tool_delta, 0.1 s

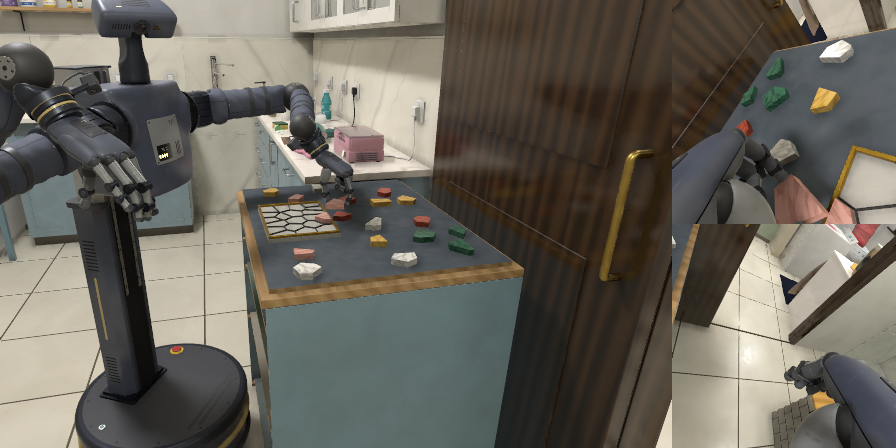R -332 236 680, 0 100 0, 96 0 -27, 96, tips 15 -12 123, 21 106 124, 4 106 125, -13 107 122, -28 104 102. L 9 410 1244, 3 100 0, -94 3 35, 25, tips 15 -19 124, 15 -73 126, 6 -45 63, -10 -42 56, -22 -41 51. Base. Camera 1334, 0 36 93, 100 -1 0

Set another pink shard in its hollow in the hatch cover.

R500500500 L535534499499501481485t501487498i501512498m500500500r499500500l501501501 B500500500
